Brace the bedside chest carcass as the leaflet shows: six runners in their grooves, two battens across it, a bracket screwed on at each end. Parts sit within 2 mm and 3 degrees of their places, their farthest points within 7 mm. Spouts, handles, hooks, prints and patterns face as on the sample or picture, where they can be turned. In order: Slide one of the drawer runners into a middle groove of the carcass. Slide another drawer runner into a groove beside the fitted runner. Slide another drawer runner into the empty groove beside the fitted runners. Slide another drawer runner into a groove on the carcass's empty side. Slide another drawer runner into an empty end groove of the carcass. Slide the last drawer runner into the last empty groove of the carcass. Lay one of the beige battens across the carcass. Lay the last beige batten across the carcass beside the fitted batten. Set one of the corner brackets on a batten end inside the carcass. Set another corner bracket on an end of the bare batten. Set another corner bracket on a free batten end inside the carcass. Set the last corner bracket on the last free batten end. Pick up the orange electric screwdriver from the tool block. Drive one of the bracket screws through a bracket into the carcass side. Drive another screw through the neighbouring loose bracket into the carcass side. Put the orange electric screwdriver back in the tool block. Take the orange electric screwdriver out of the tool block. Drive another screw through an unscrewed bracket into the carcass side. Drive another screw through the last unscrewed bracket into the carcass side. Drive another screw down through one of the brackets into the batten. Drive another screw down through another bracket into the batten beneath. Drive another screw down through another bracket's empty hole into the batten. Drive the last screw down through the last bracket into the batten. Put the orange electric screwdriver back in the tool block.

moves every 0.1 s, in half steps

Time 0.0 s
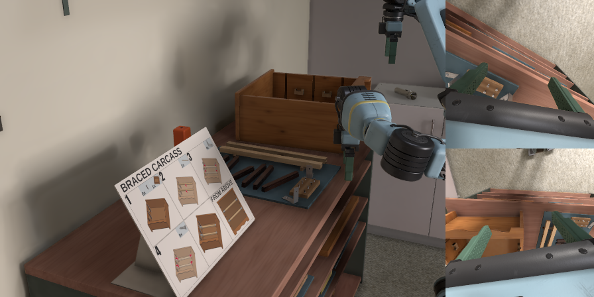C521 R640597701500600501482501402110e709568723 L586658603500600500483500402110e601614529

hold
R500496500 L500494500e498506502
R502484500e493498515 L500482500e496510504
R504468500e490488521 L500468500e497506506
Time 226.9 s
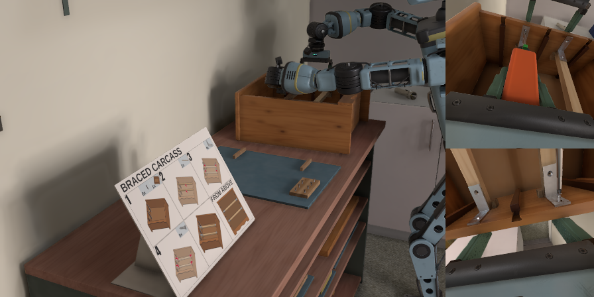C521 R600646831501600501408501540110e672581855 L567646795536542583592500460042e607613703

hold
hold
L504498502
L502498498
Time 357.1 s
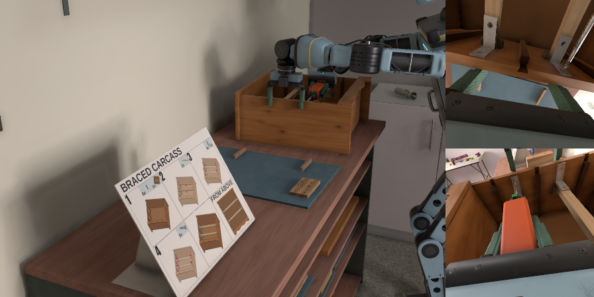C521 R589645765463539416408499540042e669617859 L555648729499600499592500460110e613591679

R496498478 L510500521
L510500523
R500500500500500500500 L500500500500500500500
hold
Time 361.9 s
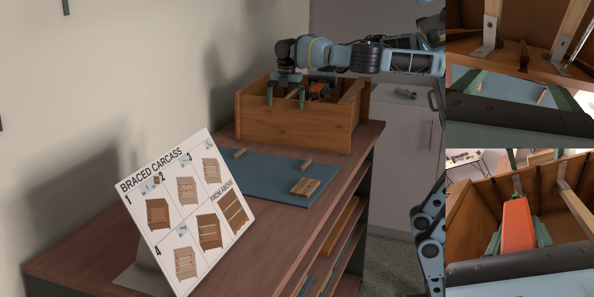C521 R589645765463540416408499539042e669617859 L555648729499600499592500460110e613591679

hold
hold
hold
hold
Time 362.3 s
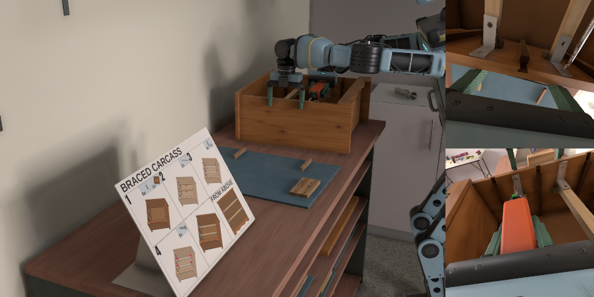C521 R589645765463540416408499539042e669617859 L555648729499600499592500460110e613591679

hold
hold
hold
hold
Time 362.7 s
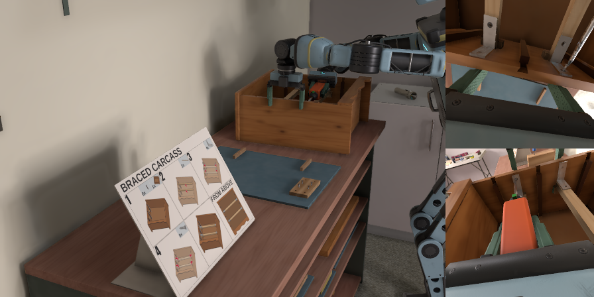C521 R589645765463540416408499539042e669617859 L555648729499600499592500460110e613591679

hold
hold
hold
R498496498498502500500
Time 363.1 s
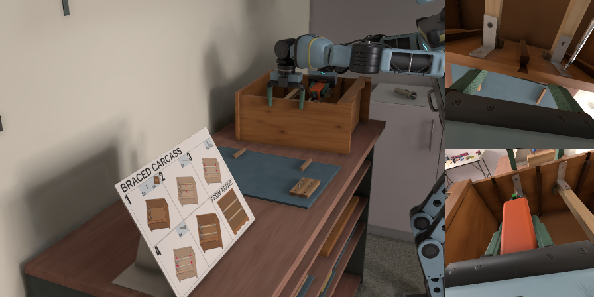C521 R589645765463540416408499539042e669617859 L555648729499600499592500460110e613591679

hold
hold
hold
hold
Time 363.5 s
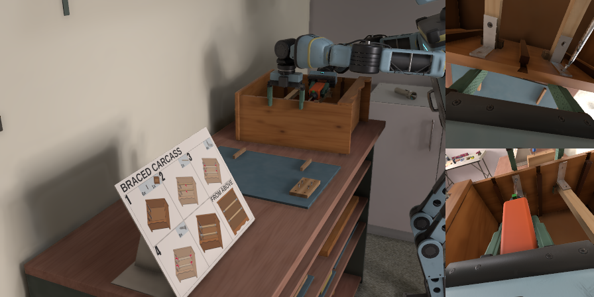C521 R589645765464540416408499539042e669617859 L555648729499600499592500460110e613591679

hold
hold
hold
hold
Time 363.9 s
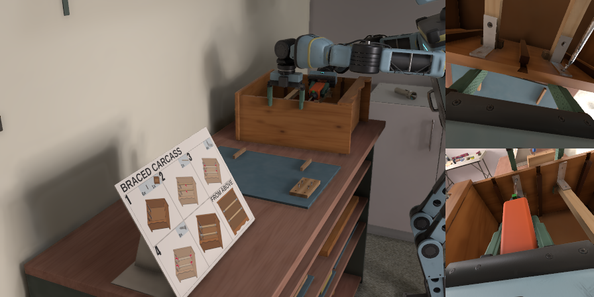C521 R589645765464540416408499539042e669617859 L555648729499600499592500460110e613591679

hold
R498500498
hold
hold
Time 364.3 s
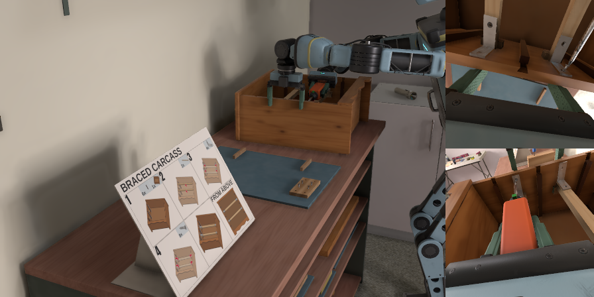C521 R589645765463540416408499539042e669617859 L555648729499600499592500460110e613591679

R496498500
hold
R496498500
hold
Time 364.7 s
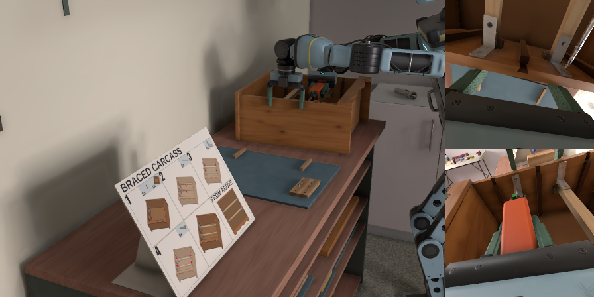C521 R589645765464540416408499539042e669617859 L555648729499600499592500460110e613591679

hold
hold
hold
R496498500
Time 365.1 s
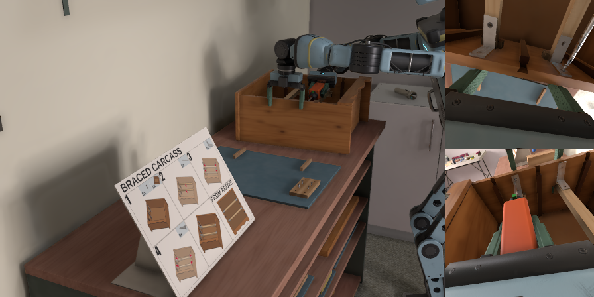C521 R589645765463540416408499539042e669617859 L555648729499600499592500460110e613591679

hold
R496498500
R494498501
hold
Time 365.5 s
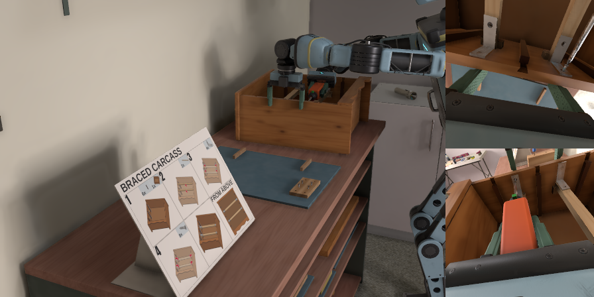C521 R589645765464540416408499539042e669617859 L555648729499600499592500460110e613591679

R494496501
hold
hold
hold
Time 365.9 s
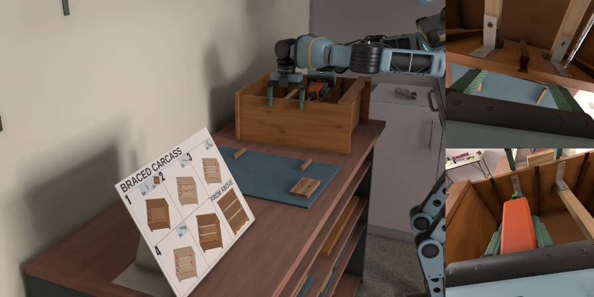C521 R588645765464540416408499539042e669617859 L555648729499600499592500460110e613591679

hold
hold
hold
hold
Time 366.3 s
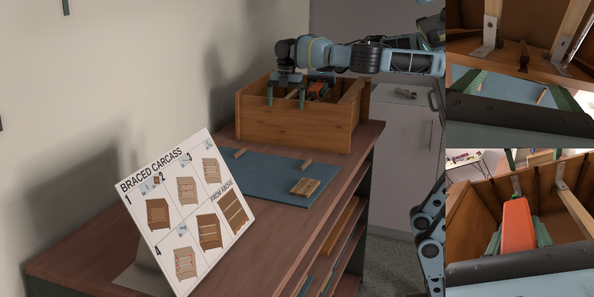C521 R588645765464540416408499539042e669617859 L555648729499600499592500460110e613591679

hold
R498498498
hold
hold
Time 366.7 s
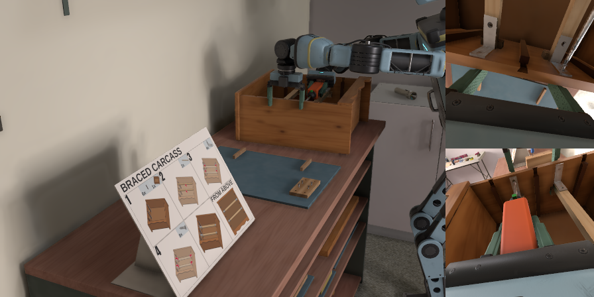C521 R588645765463540416408499540042e669617859 L555648729499600499592500460110e613591679

R500498500
hold
hold
R500498498
hold
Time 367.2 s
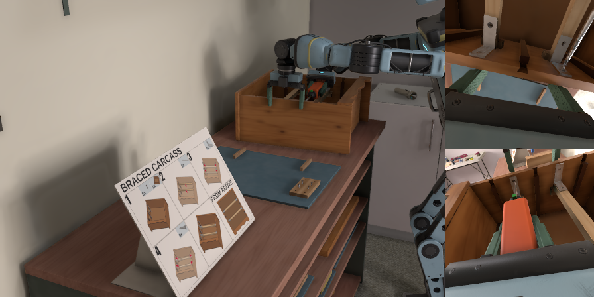C521 R588645765463540416408499540042e669617859 L555648729499600499592500460110e613591679

hold
hold
R502500496
hold
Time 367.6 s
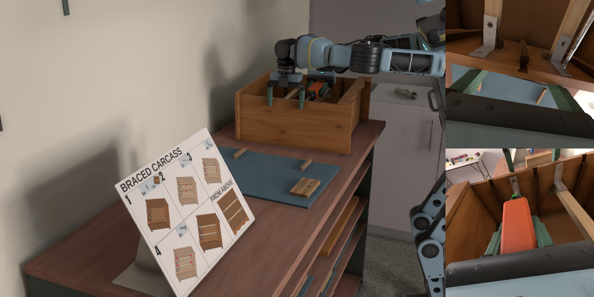C521 R588645765462539416409499540042e669617859 L555648729499600499592500460110e613591679

hold
hold
R502498498
R504498498
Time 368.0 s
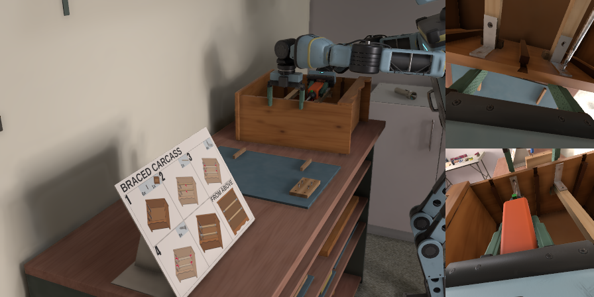C521 R588645765462540416409499541042e669617859 L555648729499600499592500460110e613591679

hold
hold
hold
R502500498
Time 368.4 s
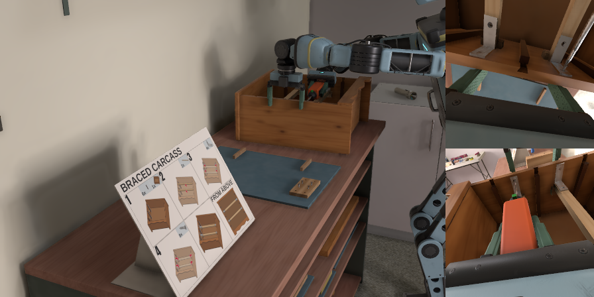C521 R588645765463539416408499540042e669617859 L555648729499600499592500460110e613591679

hold
R502500496
R499500494
hold
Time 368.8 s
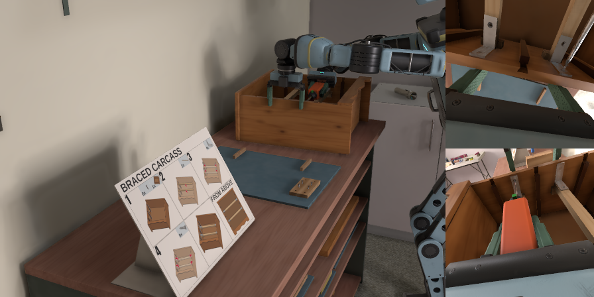C521 R589645765463540416409499540042e669617859 L555648729499600499592500460110e613591679

R499498492
hold
R499498492
R499498494
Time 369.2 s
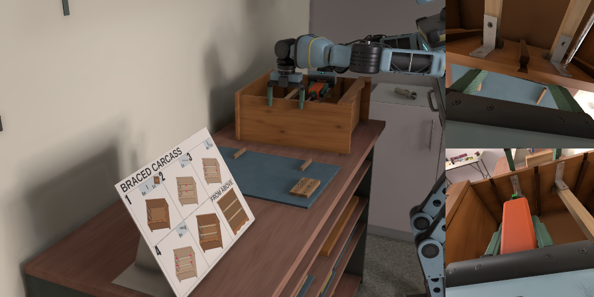C521 R589645765462540416409499540042e669617859 L555648729499600499592500460110e613591679

hold
hold
hold
hold
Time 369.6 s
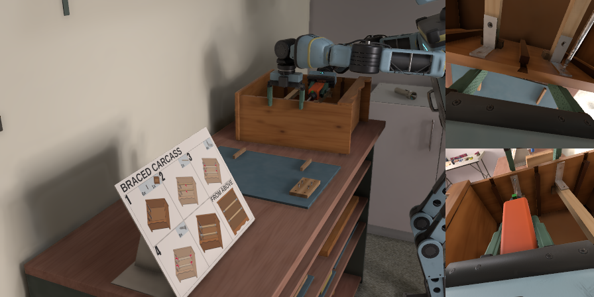C521 R589645765463540416409499540042e669617859 L555648729499600499592500460110e613591679

hold
hold
hold
hold
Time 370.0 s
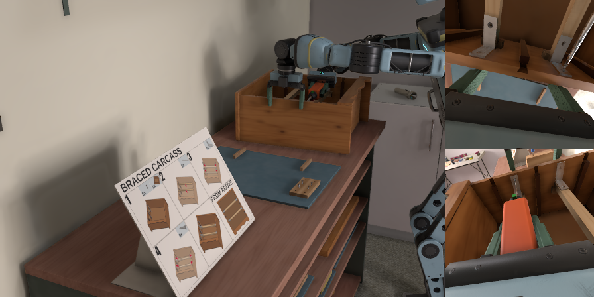C521 R589645765463540416408499540042e669617859 L555648729499600499592500460110e613591679

hold
hold
hold
hold
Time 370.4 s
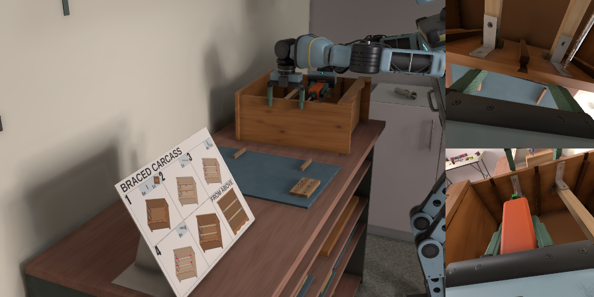C521 R589645765463540416408499540042e669617859 L555648729499600499592500460110e613591679

hold
hold
hold
hold
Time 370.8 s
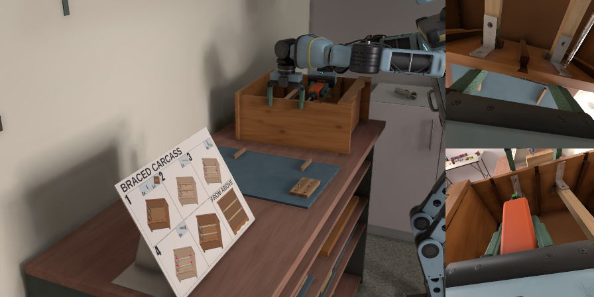C521 R589645765463540416408499540042e669617859 L555648729499600499592500460110e613591679

hold
hold
hold
hold
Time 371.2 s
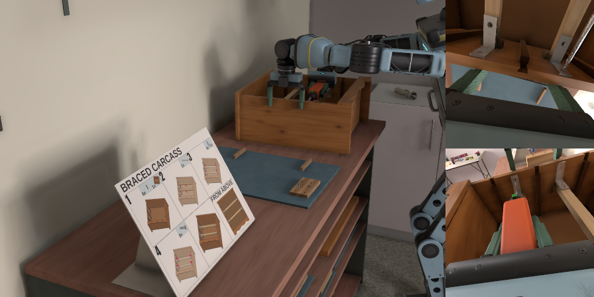C521 R589645765463540416408499540042e669617859 L555648729499600499592500460110e613591679

hold
hold
R498498496498500500500
hold
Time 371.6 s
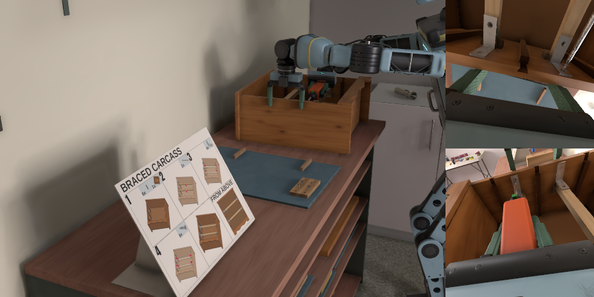C521 R589645765463540416408499540042e669617859 L555648729499600499592500460110e613591679

hold
hold
hold
hold
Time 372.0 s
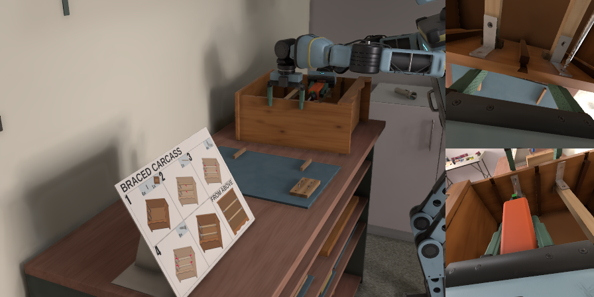C521 R589645765463540416408499540042e669617859 L555648729499600499592500460110e613591679

hold
hold
hold
hold
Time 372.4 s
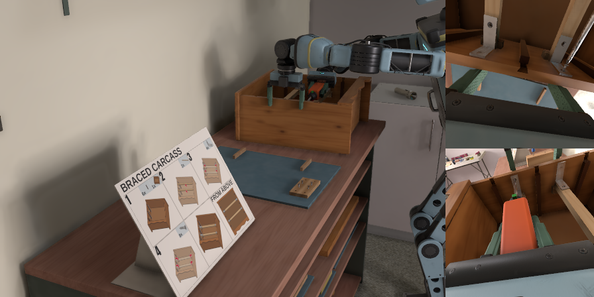C521 R589645765463540416408499540042e669617859 L555648729499600499591500460110e613591679

hold
hold
hold
hold
